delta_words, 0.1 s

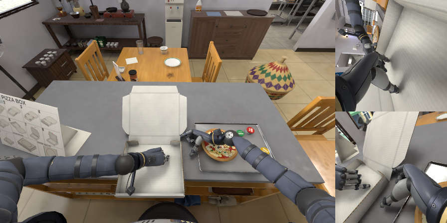R 92 655 323, -73 56 -38, -40 8 91, 69, tips 15 -12 123, 18 100 126, 7 44 74, -10 40 66, -21 39 60. L -51 669 262, 1 85 53, -100 1 -1, 61, tips 8 4 124, 13 -101 125, 6 -43 74, -10 -40 66, -21 -39 59. Base. Camera 681, 0 77 64, 100 0 0

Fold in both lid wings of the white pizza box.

R down 2 away 3 tipaway 0 close 1t500500500i500496501m500500500r500500500l501500499 L left 7 down 21 away 8 tipnear 1 tipright 1 close 14t508495502i502508503m500500497r500500497l501500497 B500500500
